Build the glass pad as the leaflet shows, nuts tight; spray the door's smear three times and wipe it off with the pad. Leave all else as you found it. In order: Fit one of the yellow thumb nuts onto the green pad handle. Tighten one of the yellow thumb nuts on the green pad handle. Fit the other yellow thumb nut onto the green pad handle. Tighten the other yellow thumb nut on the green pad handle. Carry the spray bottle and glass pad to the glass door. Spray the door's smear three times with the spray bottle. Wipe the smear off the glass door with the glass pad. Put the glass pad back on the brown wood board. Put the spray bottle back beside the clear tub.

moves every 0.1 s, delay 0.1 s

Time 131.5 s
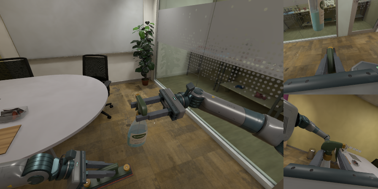C530 R493571343406502466466476591052e619583317 L470641331576557531538500407024e341584272 E500530

B481430484
B481431484
B482433484
B483435484
B483438485
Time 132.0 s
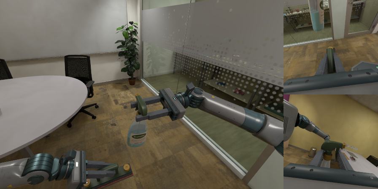C530 R493571343406502466466476591052e620583317 L470640331576557531538500407024e341584272 E500530

B484440486
B485443486
B485445487
B486448487
B487450488
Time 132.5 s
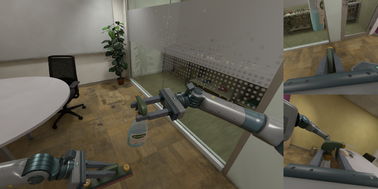C530 R493571343406502466466476591052e621583317 L470641331576557531538500407024e342584272 E500530

B488453489
B488456490
B489460490
B490463491
B492466492
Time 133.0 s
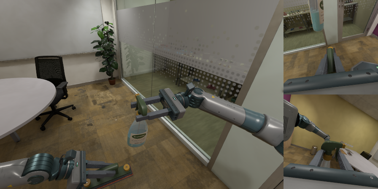C530 R493571343406502466466476591052e621583317 L470641331576558531538500407024e343584272 E500530

B492469493
B493473494
B494477495
B495481495
B496484496
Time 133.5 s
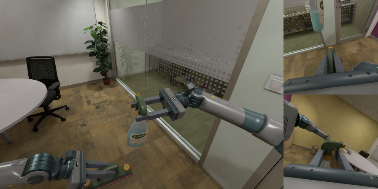C530 R493571343406502466466476591052e622583316 L470640331576558531538500407024e344584272 E500530

B497488497
B498491498
hold
B500498499
B500499498
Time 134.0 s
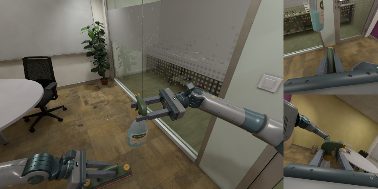C530 R493571343406502466466476591052e623583316 L470641331576558531538500407024e345584272 E500530

B501497496
B501495494
B502494491
B502493489
B503492487
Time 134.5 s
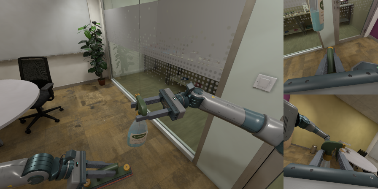C530 R493571343406502466466476591052e623583316 L470641331576557531538500407024e345584271 E500530

B503490486
B503490485
B503490485
B503490485
B503490485
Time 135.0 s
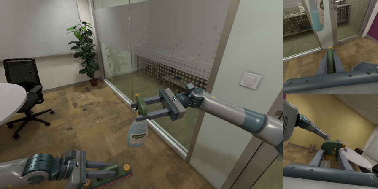C530 R493571343406502466466476591052e623583316 L470641331576557531538500407024e344584271 E500530

B503491486
B503491487
B502492489
B502494490
B501495493
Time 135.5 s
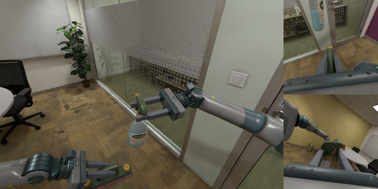C530 R493571343406502466466476591052e623583316 L470641331576558531538500407024e344584271 E500530

B501497495
hold
hold
B500499499
hold
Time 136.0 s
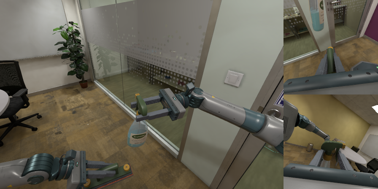C530 R493571343406502466466476591052e624583316 L470641331576557531538500407024e345584272 E500530

B500499498
B501498498
B501498497
B501498497
B500498496
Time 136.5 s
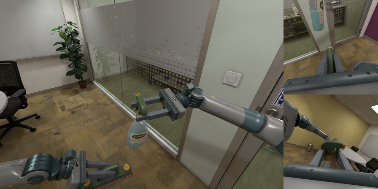C530 R493571343406502466466476591052e624583316 L470641331576557531538500407024e345584272 E500530

B501497496
B501497495
B501496495
B501496494
B501496494
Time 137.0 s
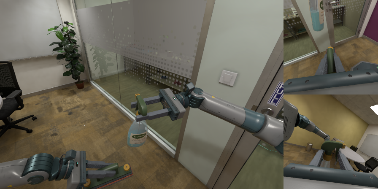C530 R493571343406502466466476591052e624583316 L470641331576557531538500407024e345584272 E500530

B502496494
B502495494
B502495493
B501495492
B501495492
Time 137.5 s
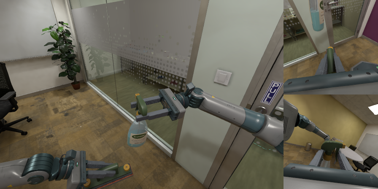C530 R493571343406502466466476591052e624583316 L470641331576557531538500407024e345584272 E500530

B501495492
B502495492
B502495492
B502495492
B502494492
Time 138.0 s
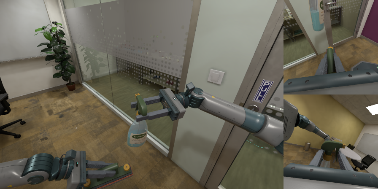C530 R493571343406502466466476591052e624583316 L470641331576557531538500407024e345584272 E500530

B502494492
B501494492
B501495492
B502495492
B502495492
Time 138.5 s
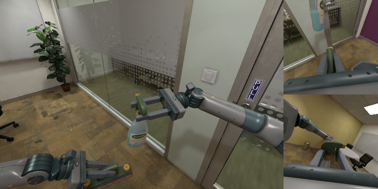C530 R493571343406502466466476591052e623583316 L470641331576557531538500407024e345584272 E500530

B502495492
B501495493
B501495493
B501495493
B502496493
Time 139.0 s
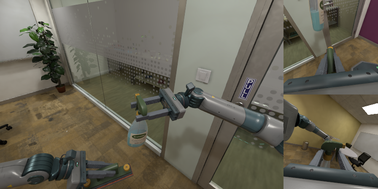C530 R493571343406502466466476591052e623583316 L470641331576557531538500407024e345584272 E500530

B502496494
B501496494
B501496494
B501497495
B501497495
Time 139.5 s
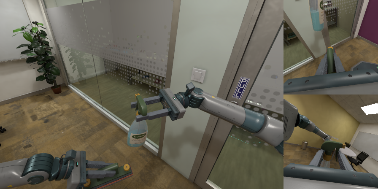C530 R493571343406502466466476591052e624583316 L470641331576557531538500407024e345584272 E500530

B501497496
B501497496
B501498497
B500498497
hold
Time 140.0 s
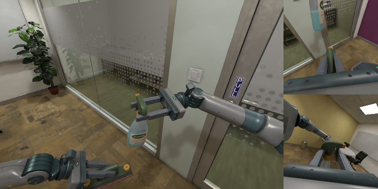C530 R493571343406502466466476591052e624583316 L470641331576557531538500407024e345584272 E500530

B500499498
hold
hold
B500499499
B501498498
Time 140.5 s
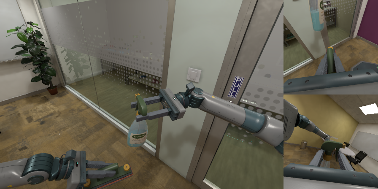C530 R493571343406502466466476591052e624583316 L470641331576557531538500407024e345584272 E500530

B501497495
B502495493
B502493490
B503492489
B502492487
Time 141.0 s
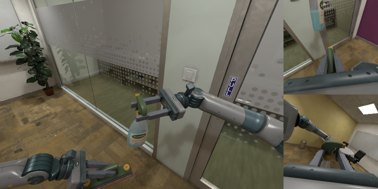C530 R493571343406502466466476591052e623583316 L470641331576557531538500407024e345584271 E500530

B503491486
B503490485
B503490485
B503490485
B503490485
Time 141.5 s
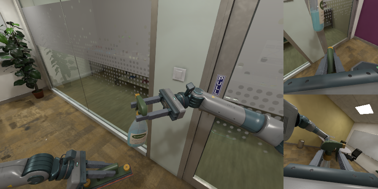C530 R493571343406502466466476591052e623583316 L470641331576557531538500407024e344584271 E500530

B503490486
B502491487
B502493489
B502494490
B502495493
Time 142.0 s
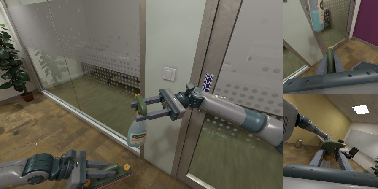C530 R493571343406502466466476591052e623583316 L470641331576558531538500407024e344584272 E500530

B501497495
hold
hold
B500499499
hold
